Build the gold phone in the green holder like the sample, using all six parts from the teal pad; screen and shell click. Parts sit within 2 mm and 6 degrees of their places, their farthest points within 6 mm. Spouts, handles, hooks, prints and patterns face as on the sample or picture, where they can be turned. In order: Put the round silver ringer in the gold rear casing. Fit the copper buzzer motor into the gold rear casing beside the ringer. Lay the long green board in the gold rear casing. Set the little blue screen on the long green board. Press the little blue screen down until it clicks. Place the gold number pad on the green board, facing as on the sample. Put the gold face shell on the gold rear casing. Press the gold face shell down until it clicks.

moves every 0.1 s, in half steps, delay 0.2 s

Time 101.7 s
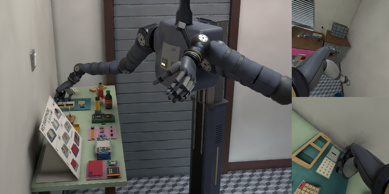C520 R378716805499600500401499484002t518534606i518560608m506543574r490540566l478539560e473653782 L511601541421555473469502595096t515512623i521394624m504394625r487393622l472396602e611611563

hold
Ri500501500
Rt500503500i500496500
Rt500504500
hold
Ri501495500
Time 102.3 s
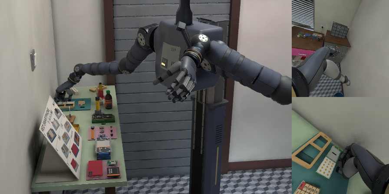C520 R378717805498600500401498484002t518535606i518560607m506543574r490540566l478539560e473653782 L511601541421555473469502595096t515512623i521394624m504394625r487393622l472396602e611611563

Rt500502500
Rt500497500i500499500
Rt500499499i500499499m500500498r500500498l500500498
Rm500500497r500500497l501500497
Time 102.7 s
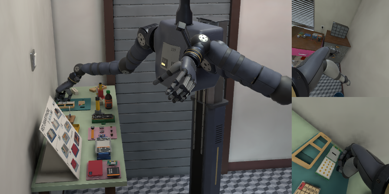C520 R378716805498600500401498484000t518538606i519556608m506543574r490540566l478539560e473653782 L511601541421555473469502595096t515512623i521394624m504394625r487393622l472396602e611611563

Rt500502499i500497499m500500497
R502498500m500500497r500501498l501501498
R502494500r500501498
R500482500m500500498l500501499
